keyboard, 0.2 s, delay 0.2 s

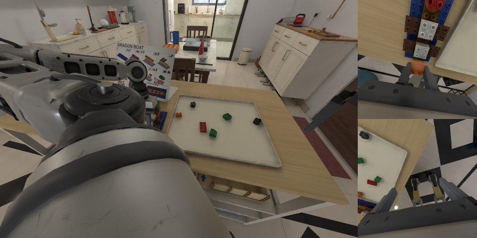R 307 184 113, 0 100 0, 47 0 -88, 110. L -138 353 321, -2 98 -21, 99 -1 -14, 31. Base. Head 62 44. Camera 447, 0 70 71, 100 0 0

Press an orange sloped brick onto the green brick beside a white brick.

L> f1 w1 x31
